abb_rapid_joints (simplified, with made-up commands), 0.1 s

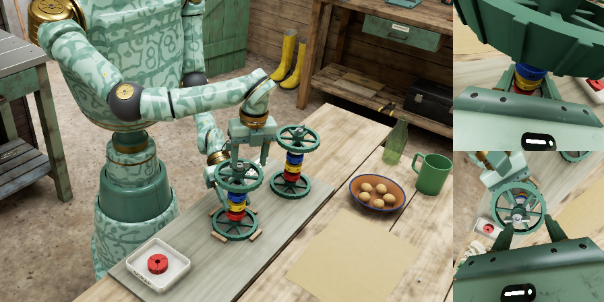R joints 73 6 -64 63 104 -125 -49, 549 -54 246, 0 -2 -100, 60 80 -1, 64. L joints 15 -6 -37 75 -18 -26 35, 530 -65 98, 83 -41 -38, -44 -90 -1, 51. Torso joints 415. Base. Camera 1066 -805 939, -50 64 -59, 76 64 5
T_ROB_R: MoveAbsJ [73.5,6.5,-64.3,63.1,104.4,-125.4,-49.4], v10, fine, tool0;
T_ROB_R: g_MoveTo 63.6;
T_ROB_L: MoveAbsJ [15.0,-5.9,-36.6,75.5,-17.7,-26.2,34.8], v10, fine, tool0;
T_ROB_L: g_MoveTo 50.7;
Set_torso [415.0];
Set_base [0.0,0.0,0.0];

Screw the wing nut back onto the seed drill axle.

T_ROB_R: MoveAbsJ [72.0,9.5,-65.3,69.6,106.6,-126.7,-45.3], v300, fine, tool0;
T_ROB_R: g_MoveTo 63.8;
T_ROB_L: MoveAbsJ [14.8,-6.0,-36.5,75.3,-18.0,-26.0,34.8], v20, fine, tool0;
T_ROB_L: g_MoveTo 40.9;
Set_base [-0.2,-0.2,0.0];
